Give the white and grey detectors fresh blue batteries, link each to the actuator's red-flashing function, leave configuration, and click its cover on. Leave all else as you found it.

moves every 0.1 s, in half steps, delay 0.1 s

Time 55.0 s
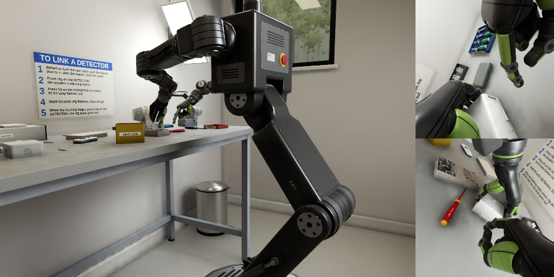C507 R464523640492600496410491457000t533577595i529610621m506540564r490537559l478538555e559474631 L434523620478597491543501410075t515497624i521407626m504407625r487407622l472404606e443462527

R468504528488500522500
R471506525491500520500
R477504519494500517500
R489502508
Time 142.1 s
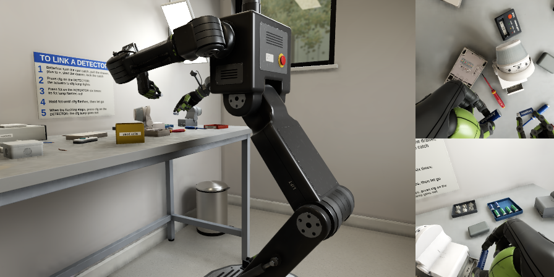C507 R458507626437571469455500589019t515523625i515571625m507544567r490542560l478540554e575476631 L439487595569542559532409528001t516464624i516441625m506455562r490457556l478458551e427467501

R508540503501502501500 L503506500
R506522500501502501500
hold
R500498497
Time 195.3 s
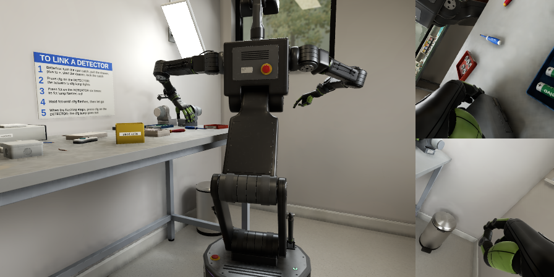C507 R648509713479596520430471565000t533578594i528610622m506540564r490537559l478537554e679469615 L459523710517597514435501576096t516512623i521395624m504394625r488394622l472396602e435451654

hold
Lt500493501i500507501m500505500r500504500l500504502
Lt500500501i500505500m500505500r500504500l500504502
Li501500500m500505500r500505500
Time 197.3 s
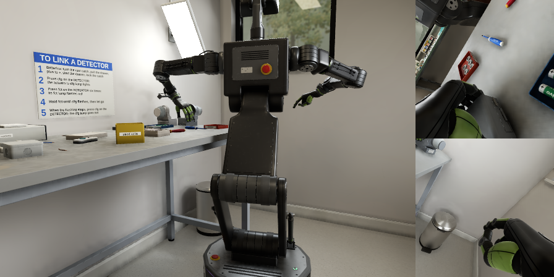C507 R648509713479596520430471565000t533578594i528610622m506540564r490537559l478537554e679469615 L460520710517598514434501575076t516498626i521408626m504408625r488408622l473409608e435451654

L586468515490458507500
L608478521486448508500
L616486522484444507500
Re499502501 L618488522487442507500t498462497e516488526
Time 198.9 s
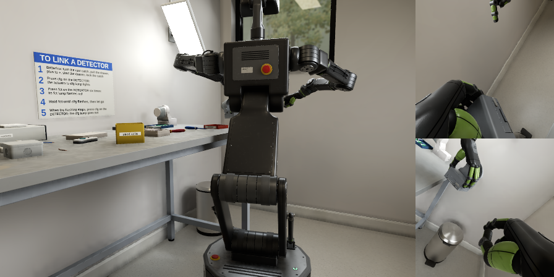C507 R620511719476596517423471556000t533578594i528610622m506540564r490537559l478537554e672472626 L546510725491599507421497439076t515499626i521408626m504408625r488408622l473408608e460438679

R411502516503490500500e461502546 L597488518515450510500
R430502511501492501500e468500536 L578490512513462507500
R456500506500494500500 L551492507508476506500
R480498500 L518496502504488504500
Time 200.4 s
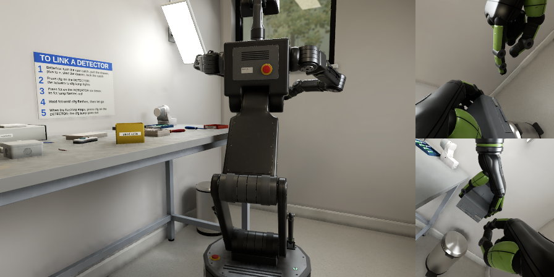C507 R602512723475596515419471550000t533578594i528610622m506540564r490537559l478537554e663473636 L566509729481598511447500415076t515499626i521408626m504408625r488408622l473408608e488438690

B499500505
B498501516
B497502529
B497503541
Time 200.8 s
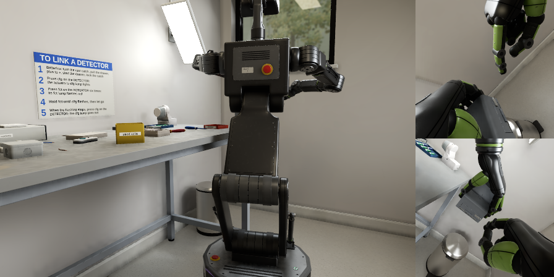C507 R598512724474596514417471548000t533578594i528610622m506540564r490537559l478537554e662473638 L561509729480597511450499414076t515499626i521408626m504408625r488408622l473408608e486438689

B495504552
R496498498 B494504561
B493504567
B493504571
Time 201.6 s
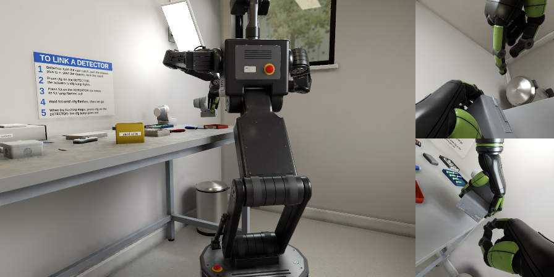C507 R534512725471596503405471510000t533578594i528610622m506540564r490537559l478537554e626473674 L498509715478598502489499401076t515499626i521408626m504408625r488408622l473408608e446438646

B494503559
B495503549
B496503538
B498502526
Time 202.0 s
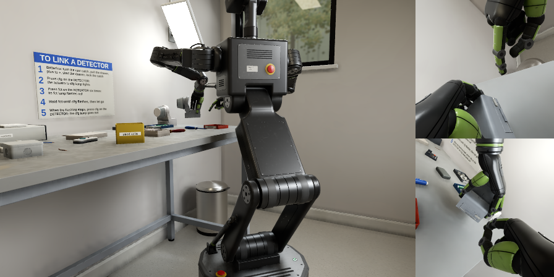C507 R512512719471596499404471496000t533578594i528610622m506540564r490537559l478537554e613473681 L479509703478598499504500400076t515499626i521408626m504408625r488408622l473408608e438438630

B499501513
hold
hold
hold
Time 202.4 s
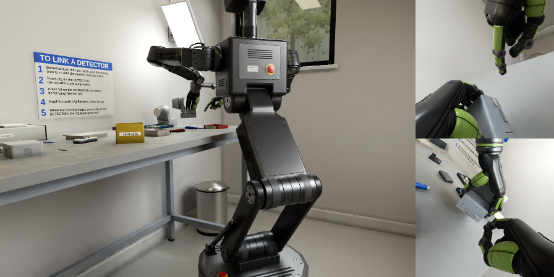C507 R507512717471596498405471493000t533578594i528610622m506540564r490537559l478537554e608473684 L474509701478598498507500400076t515499626i521408626m504408625r488408622l473408608e435438623

hold
hold
R500502497 L500500497
R501522499 L501520499
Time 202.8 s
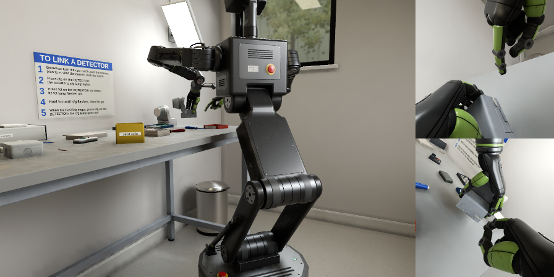C507 R508513717471596498405471493000t533578594i528610622m506540564r490537559l478537554e608473684 L475509701478598498507500400076t515499626i521408626m504408625r488408622l473408608e435438624

R501542499 L503540500
R503548497 L503548500t498463498r501510501
R503542497 L503544500501500501500
R502524496 L503534497
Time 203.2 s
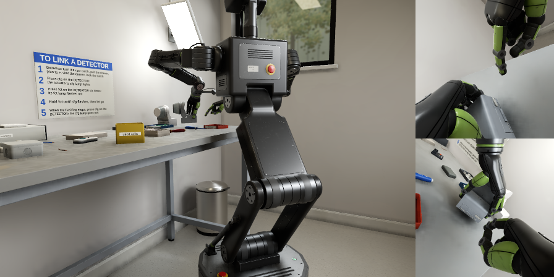C507 R508521718471596497405471493000t533578594i528610622m506540564r490537559l478537554e607477682 L475518701478598498507499400076t515499626i521408626m504408625r488408622l473408608e436443625

L502524496m500514499r500508500
R500498497 L500518497e508506509
L501514499e508504509
L500512497
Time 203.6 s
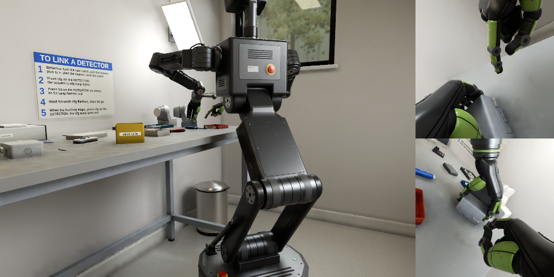C507 R508523717471596498405471493000t533578594i528610622m506540564r490537559l478537554e607479682 L475523701477597499507501400076t514499626i521408626m504408625r487408622l473408608e437446627

R500498500500502500500
hold
R500498500500500500500
R497500497
R488514487
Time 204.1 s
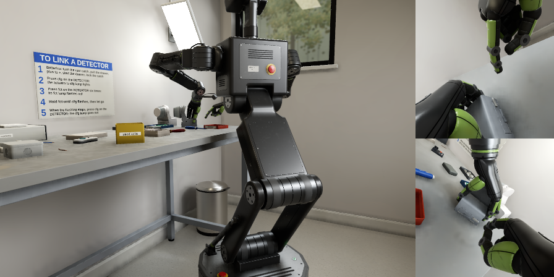C507 R508523717471596498405471493000t533578594i528610622m506540564r490537559l478537554e607479682 L475523701477597500507502400076t514499626i521409626m504408625r487408622l473408608e437446627

R476532475
R469540471500498500500
R467540471e477514494
R471532478
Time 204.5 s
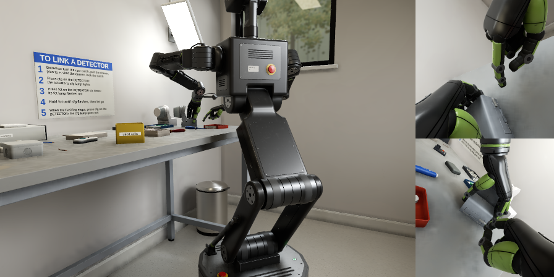C507 R503529713471596497405471492000t533578594i528610622m506540564r490537559l478537554e604482681 L475523701477597500507502400076t514499626i521409626m504408625r487408622l473408608e437446627

R475522488
R477514494
R479506495
R480502497
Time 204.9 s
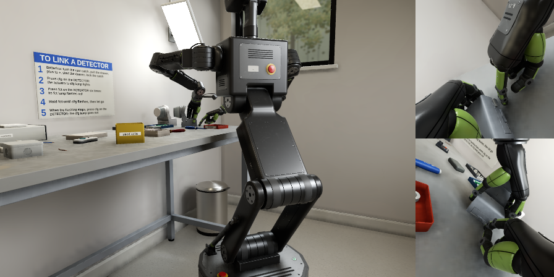C507 R497535710471596497405471492000t533578594i528610622m506540564r490537559l478537554e598484680 L475523701477597500507502400076t514499626i521409626m504408625r487408622l473408608e437446627

R483502497
R490500498
Ri500503499
hold
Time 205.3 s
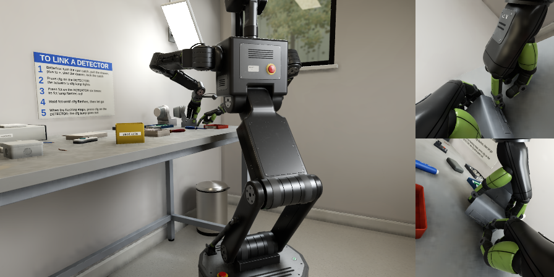C507 R494535710470595497405470492000t533578594i529607623m506540564r490537559l478537554e595485680 L475523701477597500507502400076t514499626i520409626m504408625r487408622l473408608e437446627

Ri500504498
hold
R496494498i500506498
R496486498
R496480498i500506498 Lt500463498m501513499r501509500
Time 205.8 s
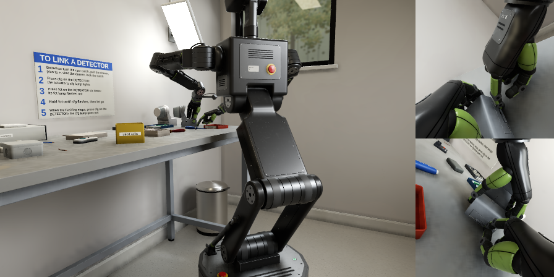C507 R494535710471596497405470492000t533578594i528606623m506540564r490537559l478537554e595485680 L475523701477597500508502400076t514499626i520409626m504408625r487408622l473408608e437446627

R497476497i501507497
R497472500
R497470506i501509496
R500480508i501510496
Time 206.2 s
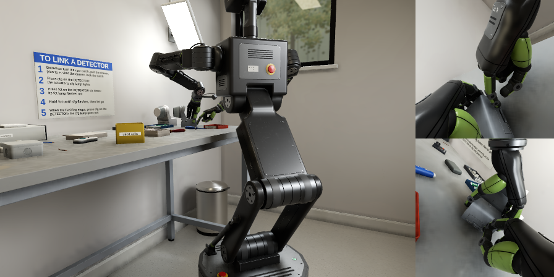C507 R494531710471596498405471492000t533578594i529606623m506540564r490537559l478537554e596482681 L475523702477597500508502400076t514499625i520408626m504408625r487408622l473408608e437446627

R497486511i501510496
R497490514i500510496
R497492514i499509496
hold
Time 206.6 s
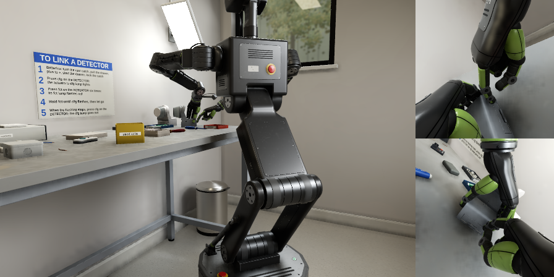C507 R494529713471596497405471492000t533578594i530608621m506540564r490537559l478537554e595481681 L475523702477597500508502400076t514499626i520408626m504408625r487408622l473408608e437446627

R500494503i498508497
R514496495500502500500i497507498
R526496486500502497500i497507498
R523494475502502484500i498506498
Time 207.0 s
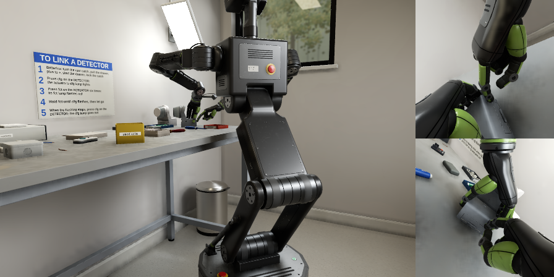C507 R496529713472596497405471492000t533578594i528614619m506540564r490537559l478537554e596481681 L475523702477597500508502400076t514499626i520408626m504408625r487408622l473408608e437446627

R512488469503500472500i500497501e498450518
R501486469502500470500i501494502
R492490472502500473500 Lt501464498
R485496481502500484500i501497501
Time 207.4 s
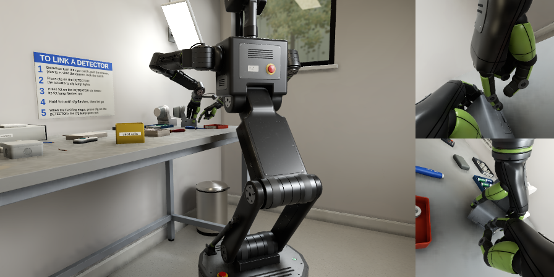C507 R498527706492600499401492492000t533578594i528611620m506540564r490537559l478537554e595471685 L475523702477597500508502400076t514499626i520408626m504408625r487408622l473408608e437446627

R480500491500500494500
R487510498
R496516498
R504522499i500501500
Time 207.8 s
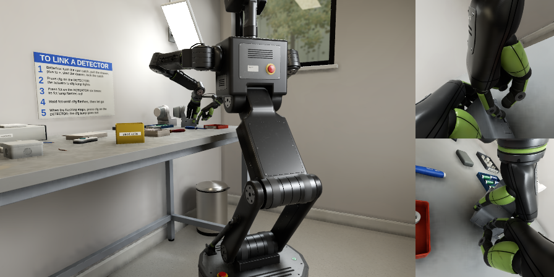C507 R495529705495600499400495492000t533578594i529608621m506540564r490537559l478537554e591471685 L475523702477597500508502400076t514499626i520408626m504408625r487408622l473408608e437446627

R509528497
R511538497
R513546496i499500501
R513554496
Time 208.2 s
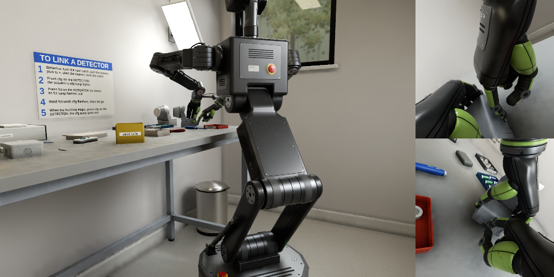C507 R497531706490600499401490492000t533578594i531614619m506540564r490537559l478537554e593474684 L475523702477597500508502400076t514499626i520408626m504408625r487408622l473408608e437446627

R511558495i497495502
R510554493i496491504
R511548492i495489505
R511540492i495487507
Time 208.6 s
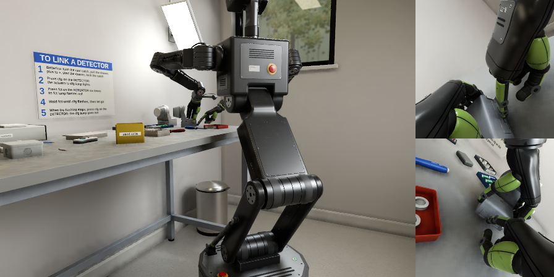C507 R499534706486599498401486492000t533578594i532625613m506540564r490537559l478537554e596478683 L475523702476597500508502400076t514499626i520408626m503408625r487408622l473408608e437447627

R516536493i496484508e491488505
R524534496i496480510e497486506
R531530498i497476512
R537524501i497470515
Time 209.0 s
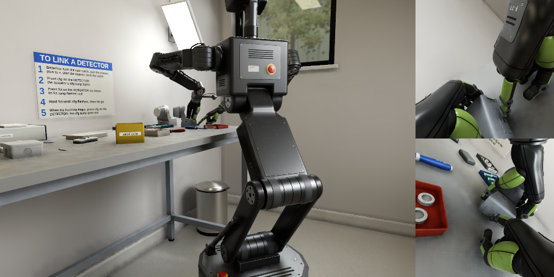C507 R502536706487599498401487492000t533578594i530633608m506540564r490537559l478537554e599478683 L475523702477597500508502400076t514499626i520408626m504408625r487408622l473408608e437447627

R542524501i497467516
R542524501i497464517
R538522499i497462517
R526512498i497461516
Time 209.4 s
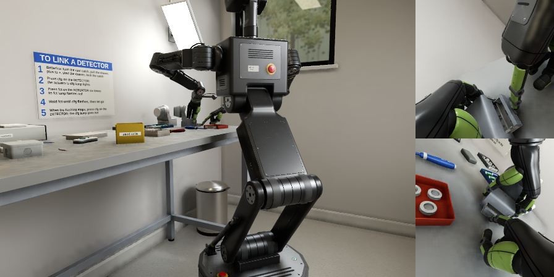C507 R508535706488599499401488492000t533578594i530628611m506540564r490537559l478537554e604477683 L475523702477597500507502400076t515499626i521408626m504408625r487408622l473408608e437446627

R511502497i497463513
R499490499i496464508
R500482497i496467505
R506476497i497473503
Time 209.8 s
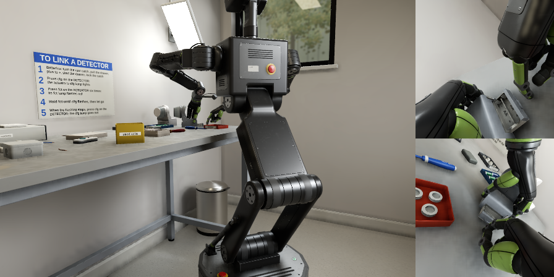C507 R509531706491600499401491492000t533578594i527598625m506540564r490537559l478537554e605475683 L475523702477597500507501400076t515499626i521408626m504408625r488409622l473408608e437446627

R510468499i498484500
R511460500i501509500e510470507
R514460500i503520498
R511476500i503521497
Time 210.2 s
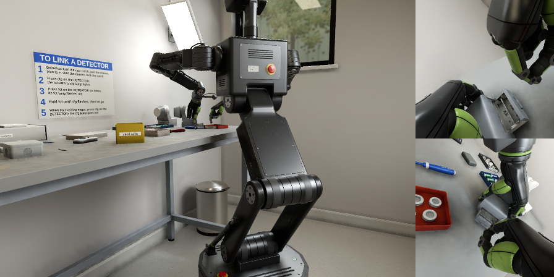C507 R511525706494600499400494492000t533577595i526587626m506540564r490537559l478537554e606470685 L475523702477597500507501400076t515499626i521408626m504408625r488409622l473408608e437446627

Ri502514497
Ri501510497
Ri501507498
hold
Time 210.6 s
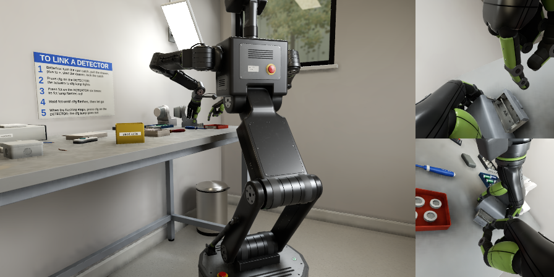C507 R512523706495600499400495492000t533578594i529608622m506540564r490537559l478537554e608468685 L475523702477597500507501400076t515499626i521408626m504408625r488409622l473408608e437446627

hold
R499498499
R496500498
hold
hold
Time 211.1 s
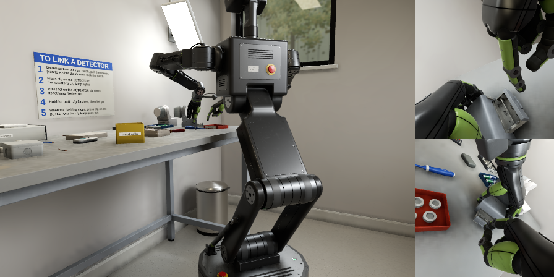C507 R511523706495600499400495492000t533578594i529610622m506540564r490537559l478537554e607468685 L475523702477597500507501400076t515499626i521408626m504408625r488409622l473408608e437446627

hold
R484506498
R470516498500498500500
R468520498500496500500
R473518498
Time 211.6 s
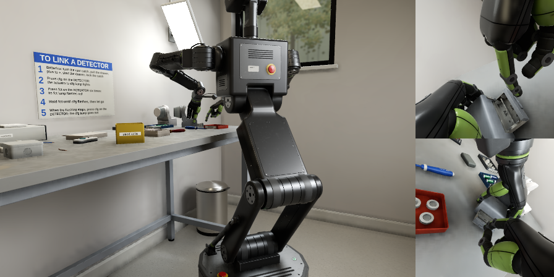C507 R508525706495600499401495491000t533578594i529610622m506540564r490537559l478537554e604469685 L475523702477597500507501400076t515499626i521408626m504408625r488409622l473408608e437446627

R484518498
R496522498
R504532499501498499500
R510538499i498496501
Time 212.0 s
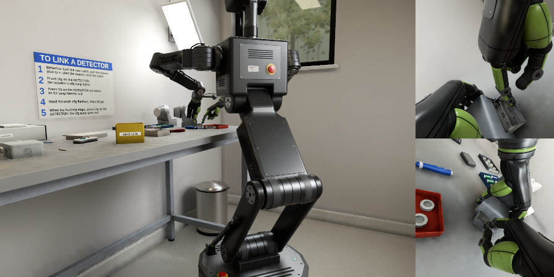C507 R504528707492600499401492490000t533578594i530615619m506540564r490537559l478537554e600473684 L475523702477597500507501400076t515499626i521408626m504408625r488409622l473408608e437446627

R514544497
R514548497i497486506
R516552496i497481509
R517554498i497479511
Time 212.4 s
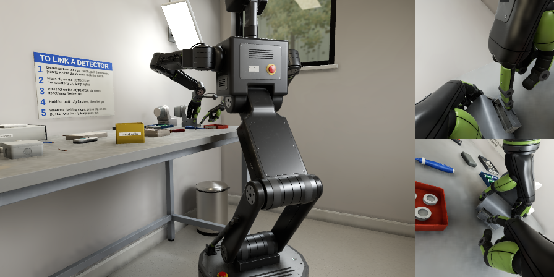C507 R506532707488599499401488490000t533578594i531629611m506540564r490537559l478537554e602476683 L476523702477597500507501400076t515499626i521408626m504408625r488409622l473408608e437446627

R523550498i496471514
R526542498i496466516
R528536498i496461518
R528532498i496457519
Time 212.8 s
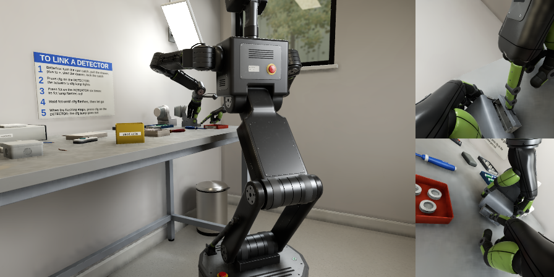C507 R508534707486599498402485490000t533578594i531634607m506540564r490537559l478537554e604478682 L476523702477597500507502400076t515499626i521408626m504408625r488409622l473408608e437446627

R520522498i495455518e496480507
R507510496i496459517
R500502497i495456515
R500496497503500480500i495460512 Lt499463498l497500500
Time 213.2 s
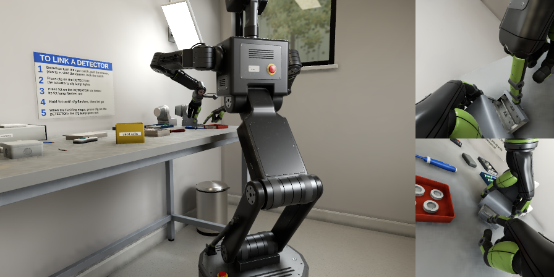C507 R509531707487599498401487490000t533578594i530621616m506540564r490537559l478537554e606475683 L476523702476597500507502400076t515499626i521408626m504408625r488409622l474408608e437446627

R503490497i495463509
R500466497i500498500 L497510494l499500500
R507458499i502515498
R514460500i503521496
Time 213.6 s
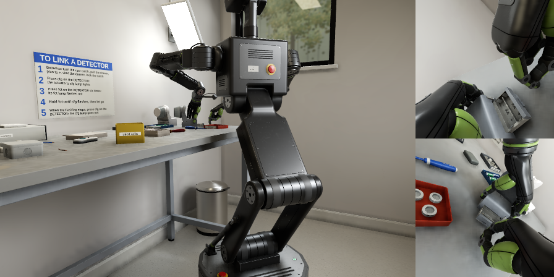C507 R509528707494600499401493490000t533578595i526587626m506540564r490537559l478537554e605472684 L475523702477597499507501400076t515499626i521409626m504409625r488409622l472408608e437446627

R508474500i502516496
hold
hold
hold
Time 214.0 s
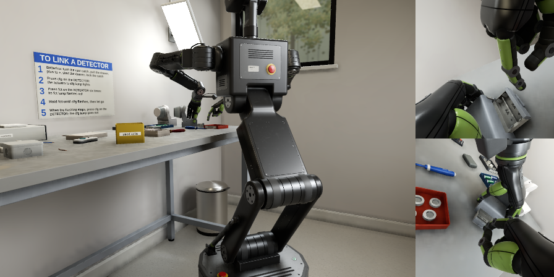C507 R511523707495600499401495490000t533578594i529609621m506540564r490537559l478537554e607469685 L475523701477597500507501400076t515499626i521409626m504409625r488409622l472408608e437446627

L497508494t498472500i500515501m501510500r500506500l501502501
L497506494t499491501i500505501m500503500r500502500l501500500
Lt500501500i500499500m500499500r500499500l500499500
L499502496t500503500i500497500m500497500r500497500l499496499
L503482494t500504500i500495500m500495500r500495500l499494498
